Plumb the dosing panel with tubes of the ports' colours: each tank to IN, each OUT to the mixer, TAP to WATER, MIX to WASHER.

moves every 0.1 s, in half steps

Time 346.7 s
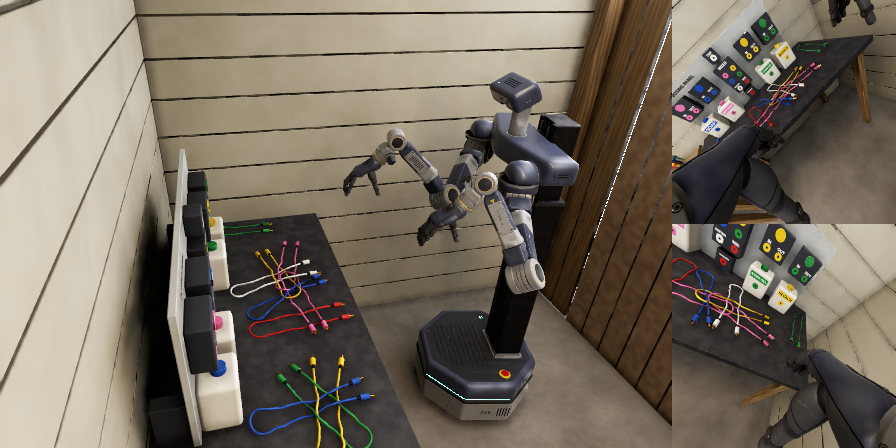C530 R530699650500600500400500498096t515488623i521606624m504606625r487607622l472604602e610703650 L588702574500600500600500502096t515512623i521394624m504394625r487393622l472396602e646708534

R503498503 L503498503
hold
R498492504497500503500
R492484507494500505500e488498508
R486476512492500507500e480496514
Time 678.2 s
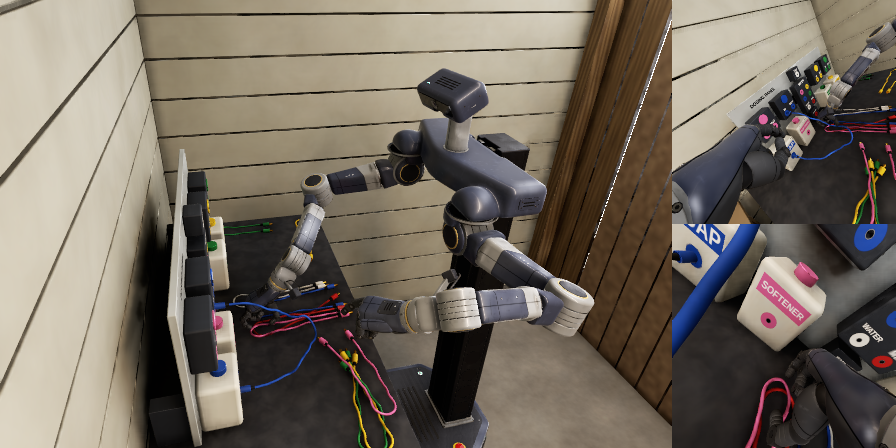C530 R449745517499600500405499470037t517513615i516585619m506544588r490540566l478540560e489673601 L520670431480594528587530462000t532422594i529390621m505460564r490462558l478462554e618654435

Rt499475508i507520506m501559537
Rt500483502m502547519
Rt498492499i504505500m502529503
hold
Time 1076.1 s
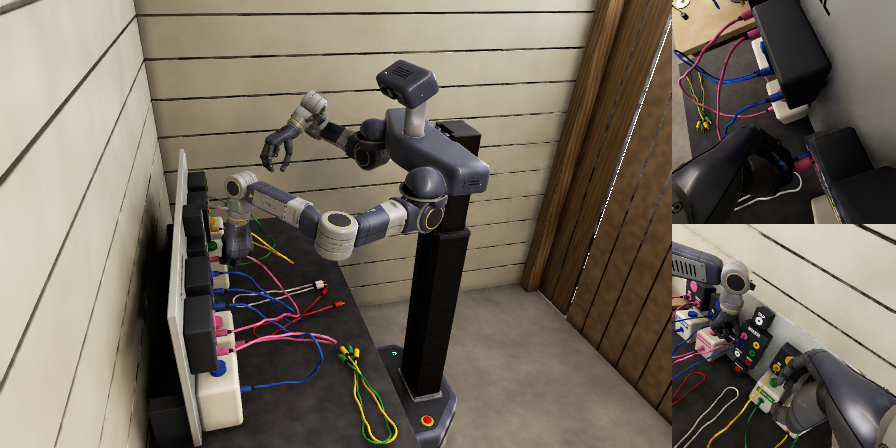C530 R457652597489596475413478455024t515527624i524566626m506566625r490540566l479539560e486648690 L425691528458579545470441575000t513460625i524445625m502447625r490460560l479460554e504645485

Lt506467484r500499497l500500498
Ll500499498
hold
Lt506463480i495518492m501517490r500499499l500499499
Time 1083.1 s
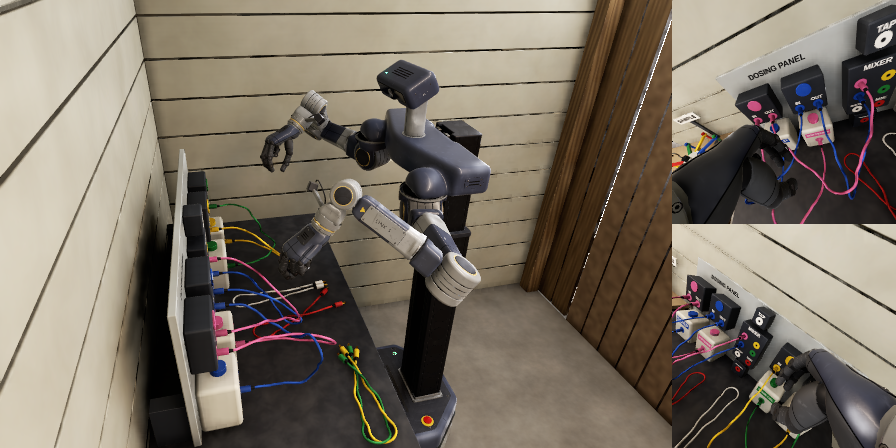C530 R457652597489596475413478455024t515527624i524566626m506566625r490540566l479539560e486648690 L480672486495598520586494551023t515472624i524434625m506434625r490460566l479461559e569656458

L530494456493534514500t500501500
L530494456495534512500e549546514
L529496457495536512500e537540516
L526496459495536512500
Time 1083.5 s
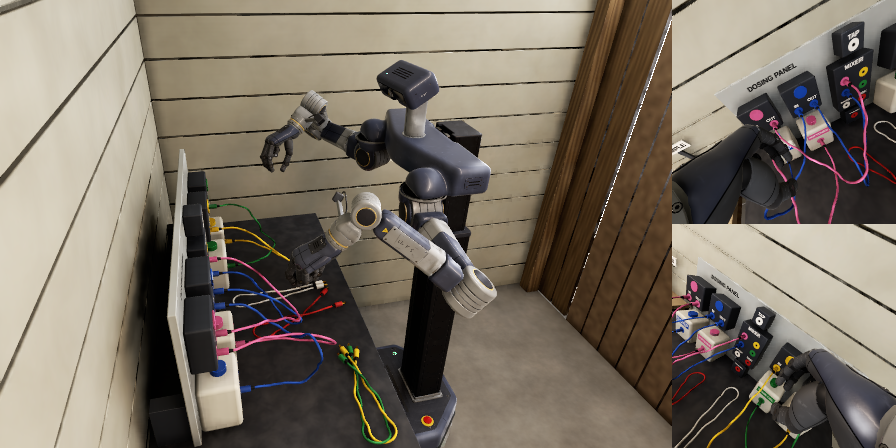C530 R457652597489596475413478455024t515527624i524566626m506566625r490540566l479539560e486648690 L486671477491598518595503530024t515473624i524434625m506434625r490460566l479461559e580667461

L526496462495534512500
L524496464496534514500
L522496468499536514500
L521498469500534513500
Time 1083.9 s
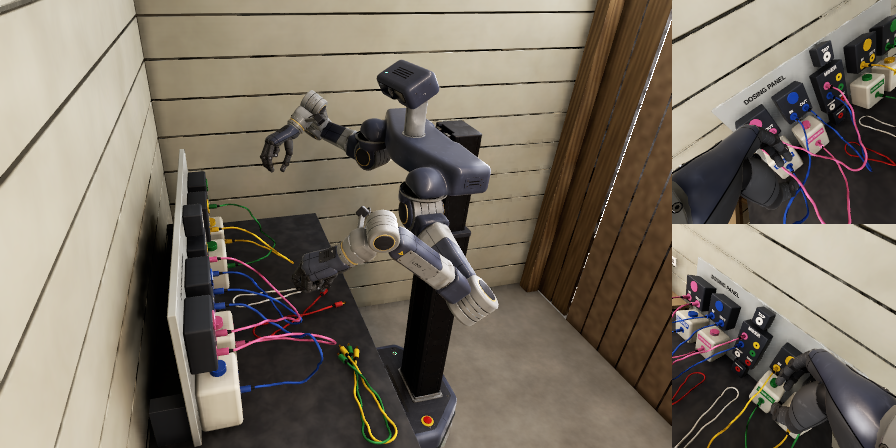C530 R457652596489596475413478455024t515527624i524566626m506566625r490540566l479539560e486648690 L490670469485597519599514504024t515473624i524434625m506434625r490460566l479461559e582675464

L519498470500534513500
L518498474500534513500
L514496480500534513500e487504498
L511496482500532513500e486500496
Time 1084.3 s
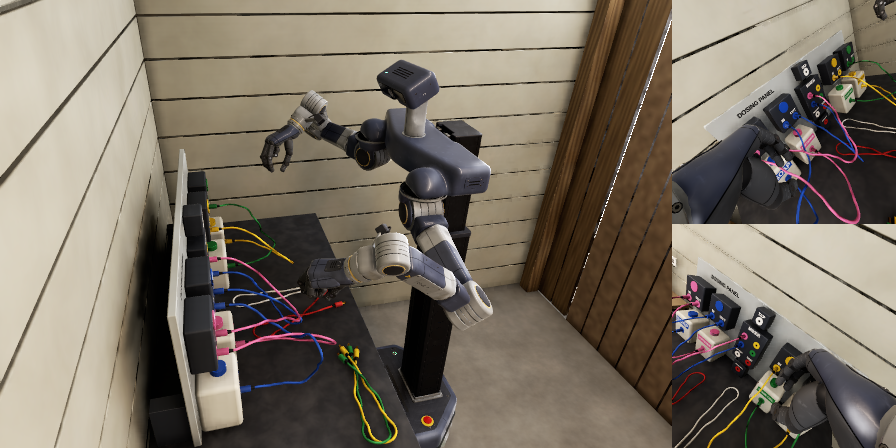C530 R457652596489596475413478455024t515527624i524566626m506566625r490540566l479539560e486648690 L494670463481595524595524479024t515473624i524434625m506434625r490460566l479461559e580679464

L510498487501526510500
L508500491502518506500
L505498496500510503500
L503498500
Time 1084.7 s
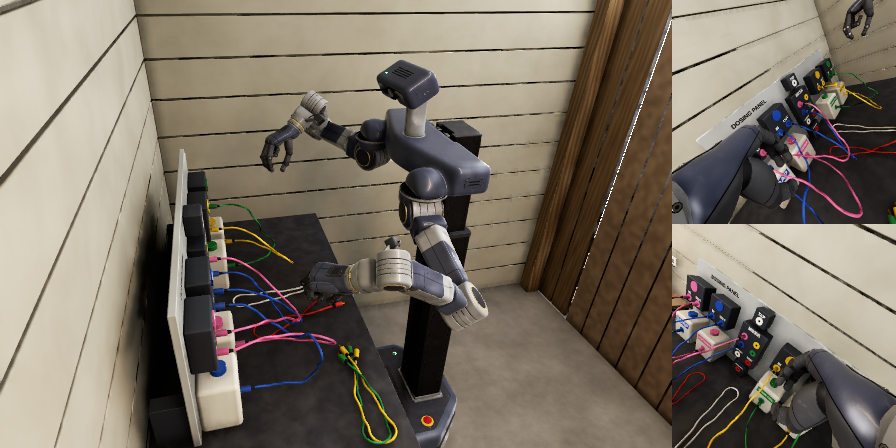C530 R457652596489596475413478455024t515527624i524566626m506566625r490540566l479539560e486648690 L495670460479594529588531463024t515473624i524434625m506434625r490460566l479461559e577679463

L503498503500500500500
hold
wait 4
L501500504
hold
